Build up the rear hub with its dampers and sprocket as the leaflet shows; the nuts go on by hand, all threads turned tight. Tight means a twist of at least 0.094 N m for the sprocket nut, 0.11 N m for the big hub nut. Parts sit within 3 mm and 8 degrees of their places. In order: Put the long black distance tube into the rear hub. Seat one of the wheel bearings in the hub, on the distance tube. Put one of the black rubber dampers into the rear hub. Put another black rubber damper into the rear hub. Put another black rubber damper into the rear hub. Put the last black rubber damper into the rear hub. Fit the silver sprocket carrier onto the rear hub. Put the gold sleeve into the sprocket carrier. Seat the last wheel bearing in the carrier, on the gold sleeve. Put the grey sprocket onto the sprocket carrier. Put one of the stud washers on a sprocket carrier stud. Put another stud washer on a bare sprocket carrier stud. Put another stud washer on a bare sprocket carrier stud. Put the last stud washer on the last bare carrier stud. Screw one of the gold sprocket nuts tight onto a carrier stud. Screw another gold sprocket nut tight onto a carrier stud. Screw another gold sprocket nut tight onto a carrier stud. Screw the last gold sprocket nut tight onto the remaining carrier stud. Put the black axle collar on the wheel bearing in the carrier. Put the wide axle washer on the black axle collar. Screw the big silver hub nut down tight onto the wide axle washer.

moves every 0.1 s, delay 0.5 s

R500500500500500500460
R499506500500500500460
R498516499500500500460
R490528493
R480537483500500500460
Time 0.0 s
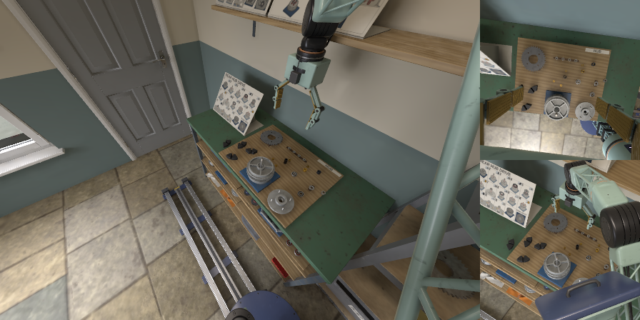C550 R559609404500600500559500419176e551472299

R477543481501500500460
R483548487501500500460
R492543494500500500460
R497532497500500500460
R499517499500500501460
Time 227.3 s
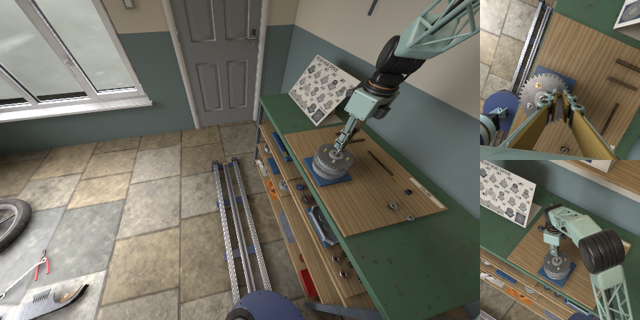C550 R612624378500600500592500539012e578470289

R500500500500539500500
R500500500500539500500
R500500500500539500500
R500500500500539500500
R500500500500539500500
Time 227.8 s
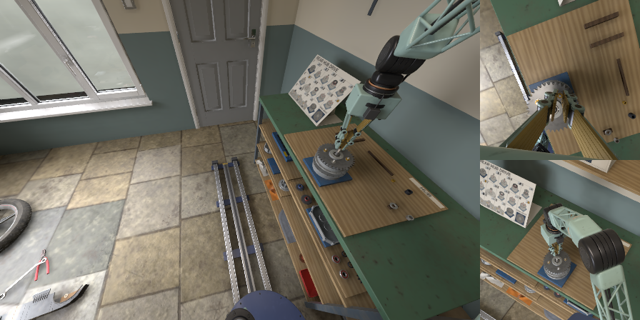C550 R612624378500600500597500474012e578470289

R500500500501539500500
R500500500501539500500
R500500500500540501500
R500500500500539501500
R500500500500539500500
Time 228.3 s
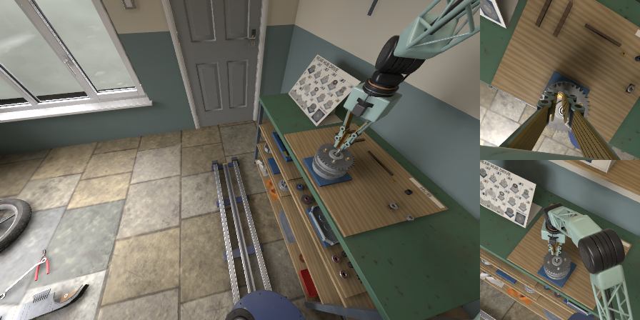C550 R613624378500600500548499412012e578470290

R500500500500539499500
R500500500500539500500
R500500500501539500500
R500500500501538500500
R500500500500531500500
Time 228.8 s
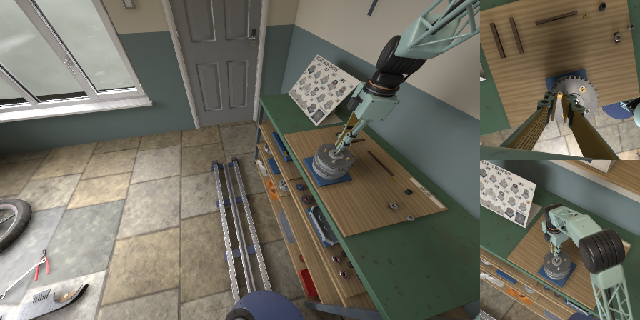C550 R612624378499600500477500403012e578470289

R500500500500523500510
R500500500500513500507
hold
hold
hold
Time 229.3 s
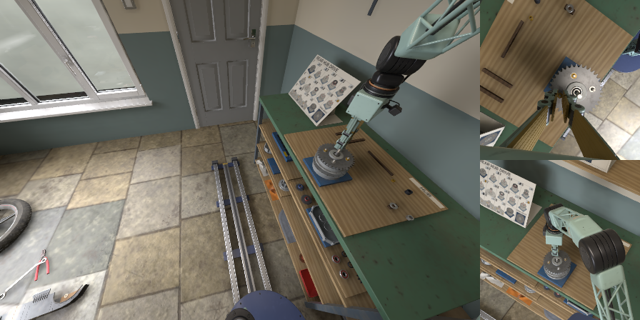C550 R613624378500600500418500443012e578469289

hold
R500500501499488501500
R500500501497476502500
R501501501497467503500
R501501501498463503500
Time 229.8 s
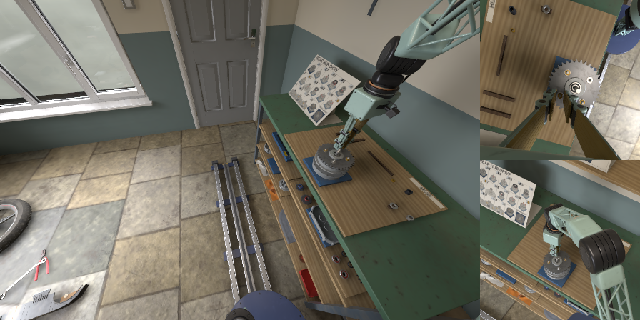C550 R612624378500600500407500463020e578470289

R501500500498462504500
R500500501498462504500
R500500501498461505500
R500501501499462505500
R501501501499461506500
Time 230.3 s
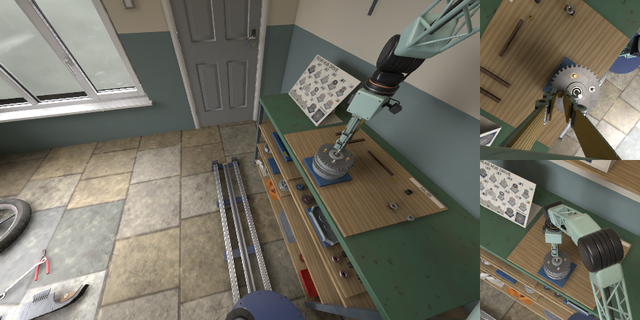C550 R613624378498600497428496431020e579471291

R500501500499461506500
R500500501500460507500
R500500501500460507500
R501501501501460507500
R500501500502460507500
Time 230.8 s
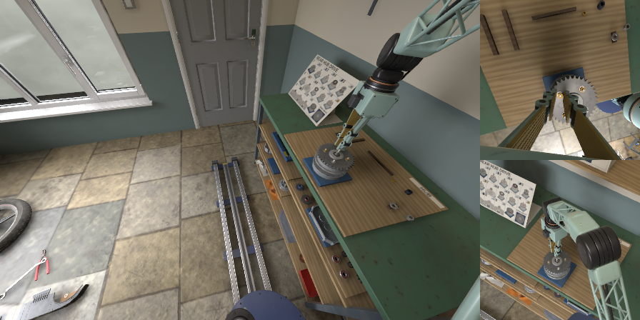C550 R613624379494599491492490401020e581475295

R500500499504460506500
R500500500504461506500
R500500500504461506500
R500500500504460506500
R500500500504460506500
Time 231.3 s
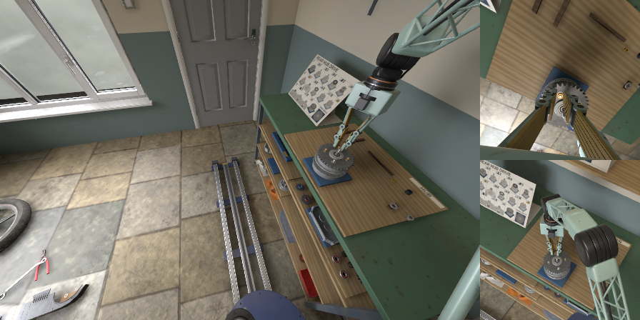C550 R613625379491598485563495423020e583478298

R500500500504460505500
R500501500504460505500
R499499500504460506500
R500500500504460506500
R500500500504461506500
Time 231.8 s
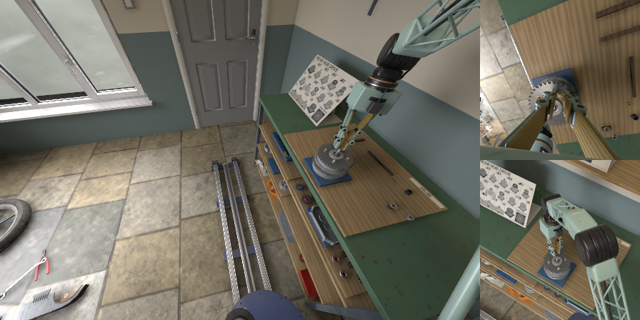C550 R613624379490598486599508487020e584478299

R500500500504461506500
R501500500504460506500
R500500500504460505500
R500500500504460505500
R500500500504460506500
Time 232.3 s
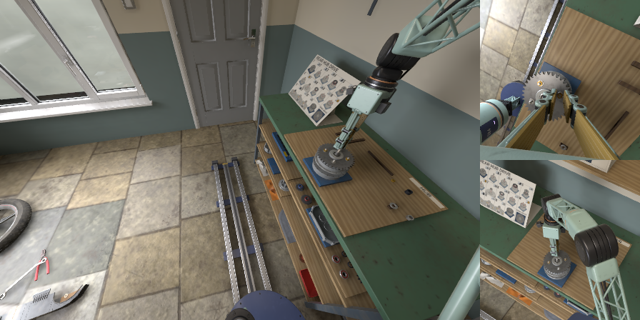C550 R613625379490599486580516558020e583478299

R500500500503460506500
R500500500504460506500
R500500500504461506500
R501500499504461506500
R500500500504461506500
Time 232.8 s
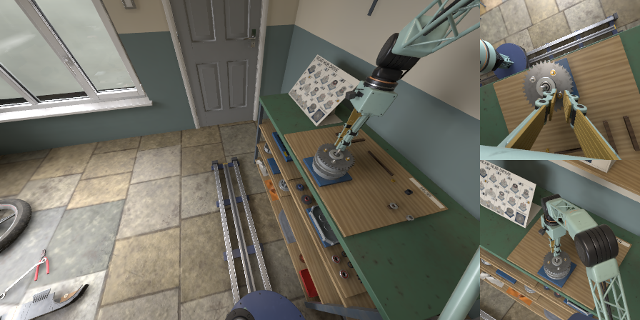C550 R613625379491599486516516597020e583478298

R500500500503466505500
R500500500502474503492
R500500500502485502500
R500499500501494501500
hold
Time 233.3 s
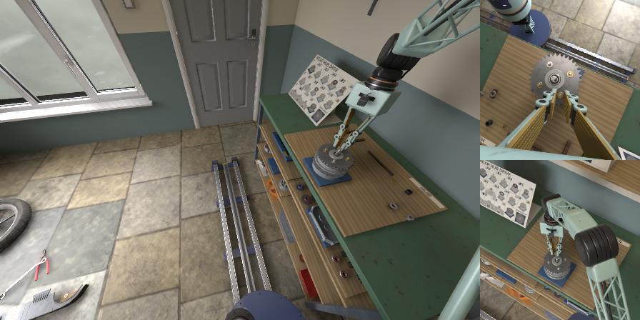C550 R613625379490598486444507583020e584478298

R500500500
hold
hold
R500500500499512498500
R500500500498525496500
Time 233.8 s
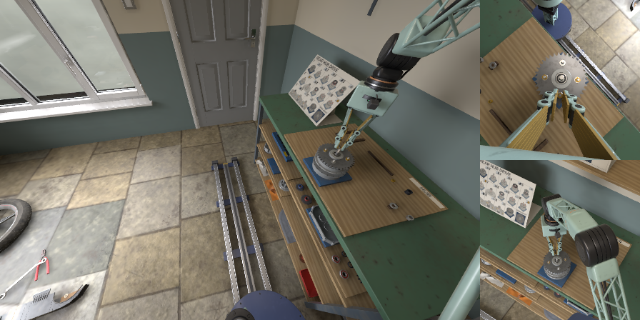C550 R613625379490599486420501560013e583478298

R500500500497533495500
R500500500496537495500
R500500500496539495500
R500500500496540494500
R500500500496540494500
R500500500496540494500
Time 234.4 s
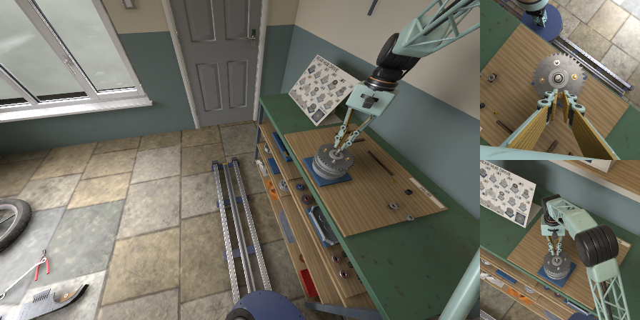C550 R613625379491599486437505577013e583478298

R500500500496540494500
R500500501496539494500
R500500501496540494500
R500500501496540495500
R500500501496540495500
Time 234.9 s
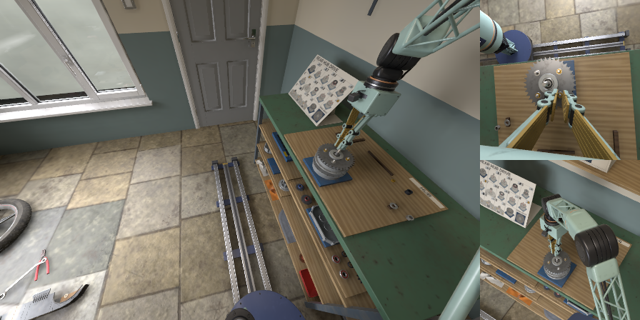C550 R613625379491599486507515599013e583478298

R500500501496539494500
R500500501496540493500
R500500501497540494500
R500500501497540494500
R500500500497540494500
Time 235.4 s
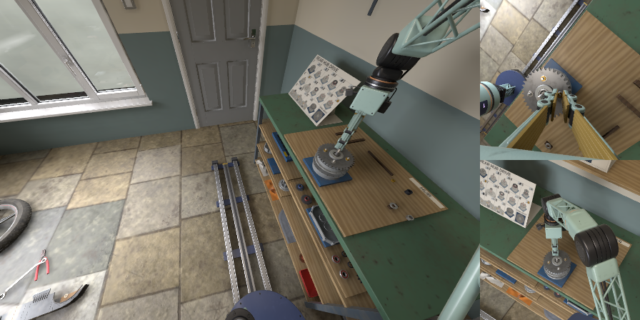C550 R613625379490598485573517566013e583478299

R500500500496539494500
R500500500496539495500
R500501501496540495500
R500500500497540494500
R500500500496540494500
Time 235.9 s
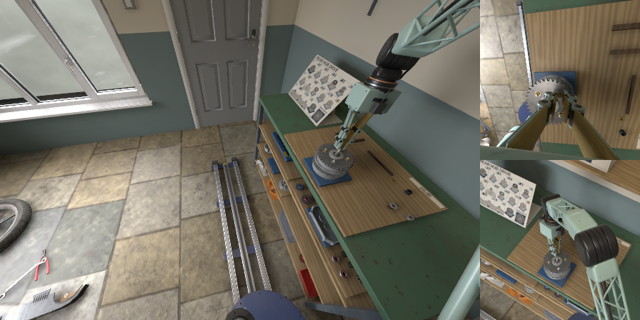C550 R613625379491599485600509497013e583478299

R500500500496540494500
R500500500496539494500
R500500500496539494500
R500500500496540494500
R500500500497540494500
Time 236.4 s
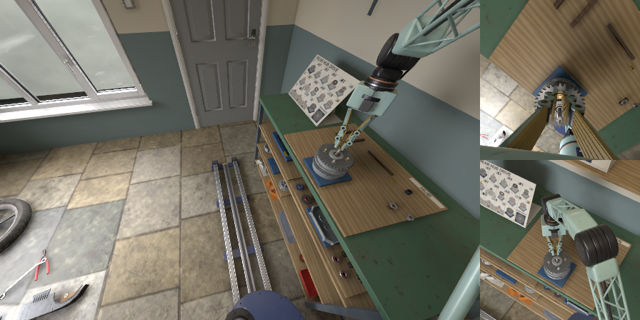C550 R613625379491599486571496430013e583478299

R500500500497539494500
R500500500496540494500
R500500500496540495500
R500500500496540495500
R500500500496540494500
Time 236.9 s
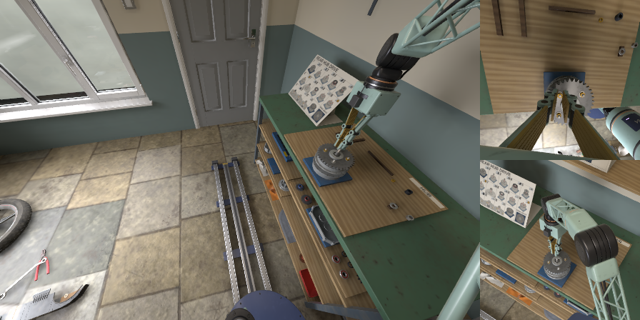C550 R613625379491598485503485401013e583478299

R500500500496538494500
R500500500497531495500
R500500500498522497506
R500500500499512498500
hold
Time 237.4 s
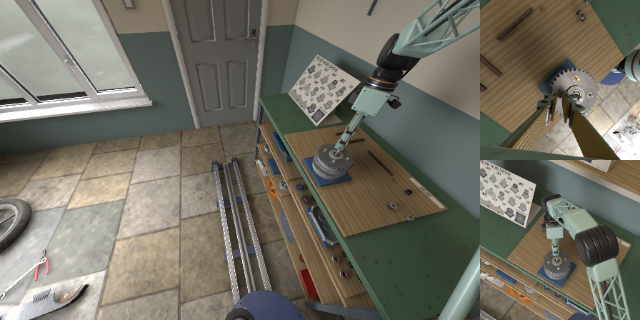C550 R613625379490598486434483427013e584478299

hold
hold
hold
R500500500501488502500
R500500500502476504500
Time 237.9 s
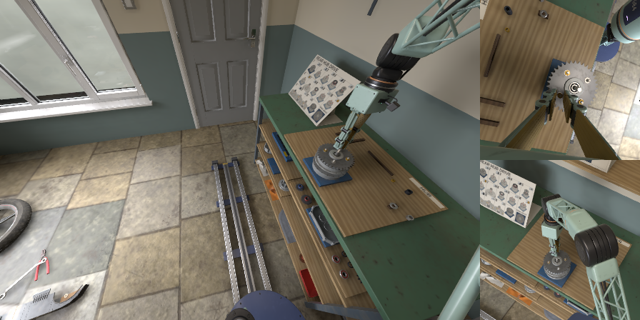C550 R613625379491599485408486463019e583478299

R500500501503467505500
R500500500504462506500
R500500500504459506500
R500500500504459506500
R500500500504460506500
R500500500504460506500
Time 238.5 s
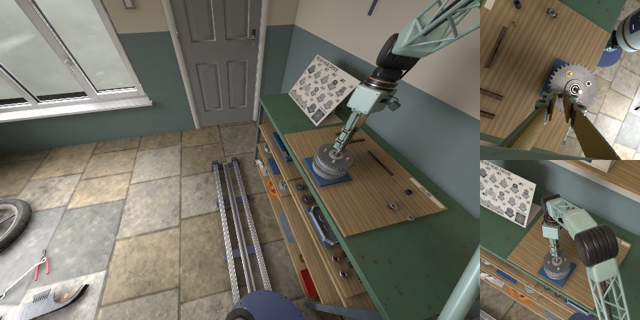C550 R613625379491598485417484447019e583478299

R500500500504460506500
R500500500504460506500
R500500500504460506500
R500500500504460506500
R500500500504460505500
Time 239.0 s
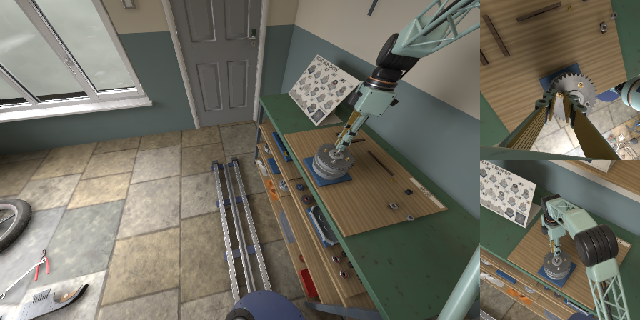C550 R613625379490598485476484404019e583478299

R501500500504460505500
R500500500504460506500
R500501500503460506500
R500500500503460506500
R500500501504459506500
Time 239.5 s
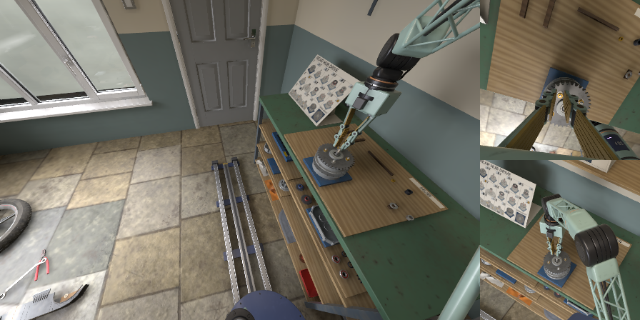C550 R613625379490598486550492414019e584478299

R500500500504460506500
R499500500504460506500
R500500500504460506500
R500500500504460506500
R500500500504460506500
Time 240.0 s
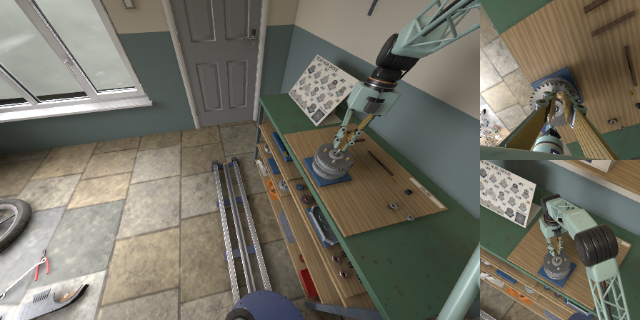C550 R613625379491598485596505472019e584478299

R500500500504460506500
R500500500504460506500
R500500500504460506500
R500500500504460506500
R500500500504460506500
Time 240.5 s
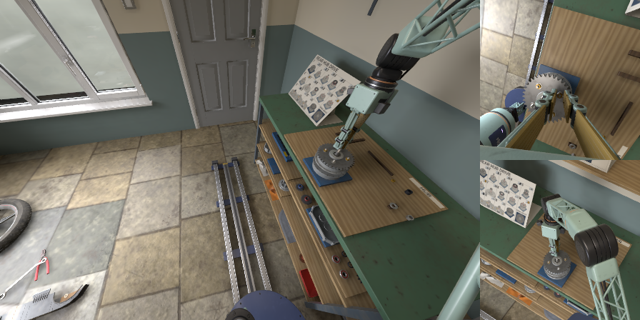C550 R613625379490598485587515546019e583478299

R500500500504460506500
R500500499504460505500
R500500499504459505500
R500499500504460506500
R500500501504460506500
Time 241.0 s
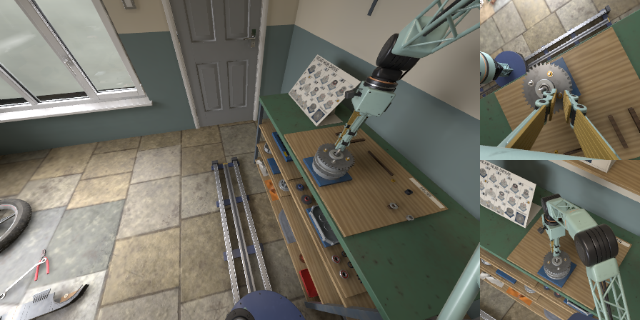C550 R613625379490598485530517594019e584479299

R500500500504461506500
R500500500503468505500
R501500500502478503492
R500500500501488502500
hold
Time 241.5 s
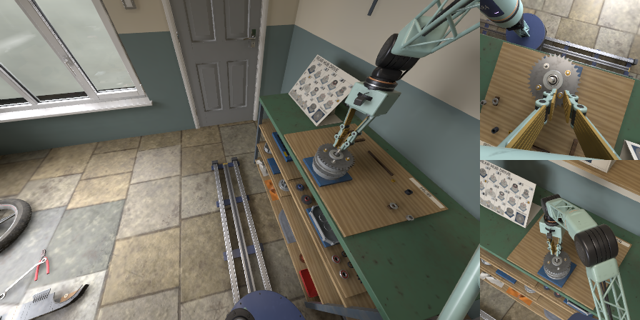C550 R613625379491599485455509589019e583478299

hold
hold
hold
R500500500499512498500
R500500500498525496500
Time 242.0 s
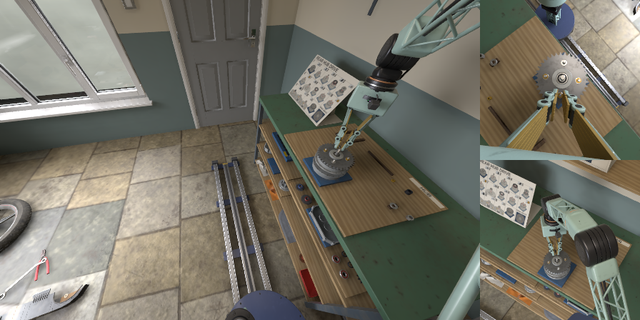C550 R613625379491599486417500555013e584478299

R500500500497533495500
R500500500496538495500
R500500500496540494500
R500500500496540494500
R500500500496541494500
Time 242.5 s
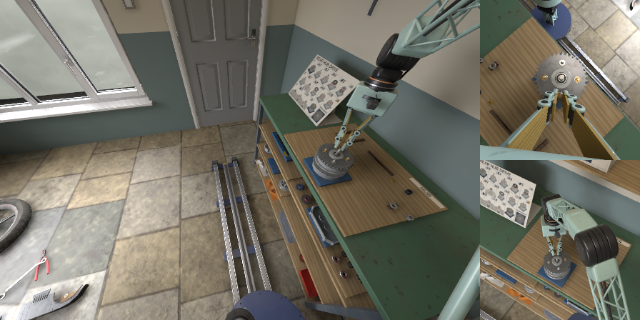C550 R613625379491599486424502565013e583478299

R500500500496541494500
R500500500496540494500
R500500500496540494500
R500500501496540495500
R500500501496540495500
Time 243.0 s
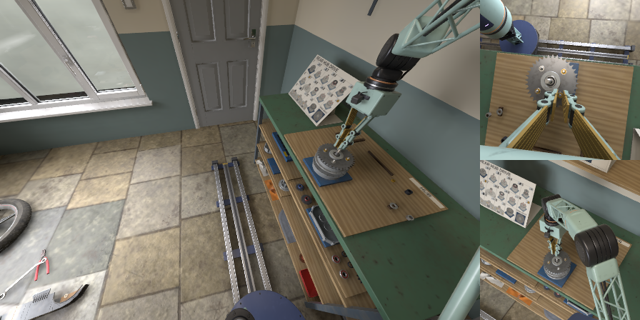C550 R613625379491599486486513598013e583478298

R500500501496540494500
R500500501496540494500
R500500501496540494500
R500500501496540494500
R500500501496540494500
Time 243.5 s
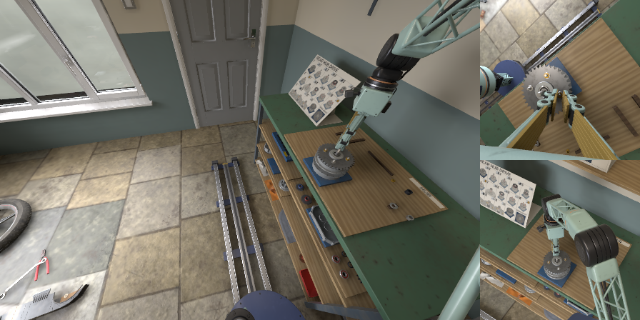C550 R613625379490598486559517579013e583478299

R500500501497540494500
R500500501497540494500
R500500500496540494500
R500500500496540494500
R500500500496541494500
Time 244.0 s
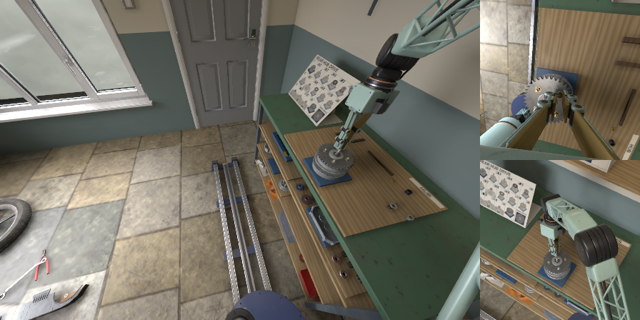C550 R613625379491598485598512516013e584479299

R500500500497541494500
R500500500496540494500
R500500500496540494500
R500501500496540494500
R500500500496540494500
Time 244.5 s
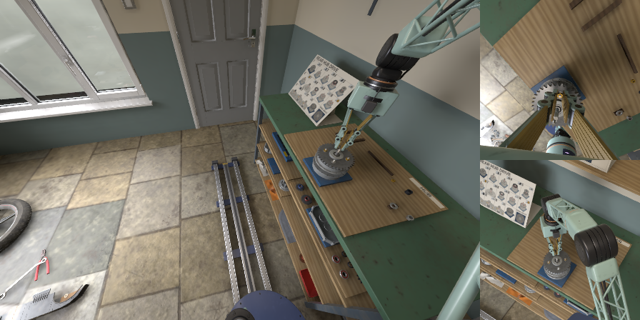C550 R613625379491598485582499443013e583479299

R500500500496540494500
R500500500496540494500
R500500500496540494500
R500500500496540494500
R500500500497540494500
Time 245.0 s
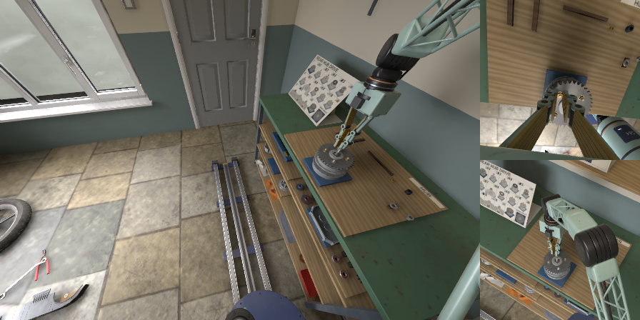C550 R613625379491599486520488403013e583478299

R500500500497540494500
R500500500496539494500
R500500500496532496500
R500501500498523497506
R500501500499512498500
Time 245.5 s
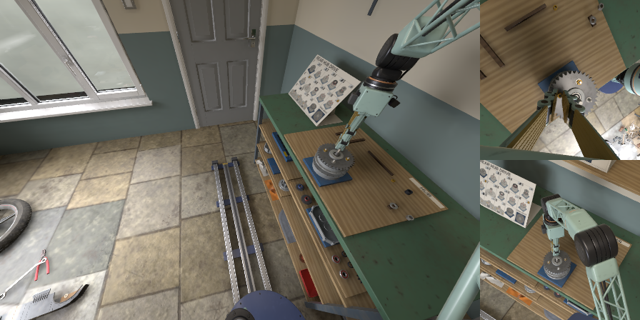C550 R613625379491598485447483417013e583479299

hold
R500500501500500500500
R500499500
hold
hold
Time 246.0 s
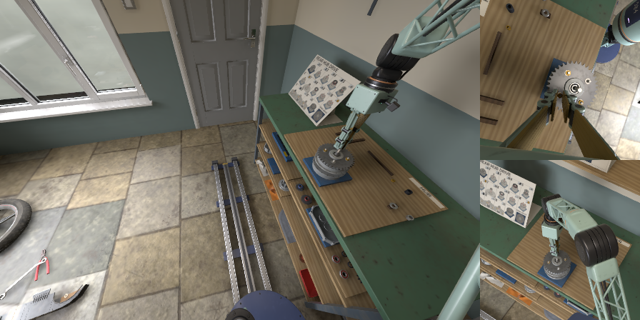C550 R613625379490598486409485462017e584478299

hold
R500500500501488502500
R500500500502476503500
R500500500503467505500
R500500500504462506500
R501500500504461506500
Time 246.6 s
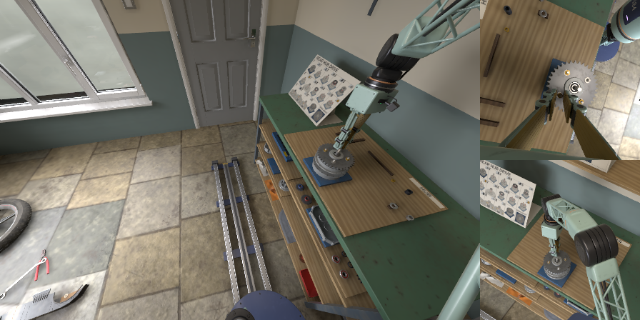C550 R613625379491598485408486462019e583478299

R500500500504461506500
R500500500504460506500
R500500500504460506500
R500500500504460506500
R500500500504460506500
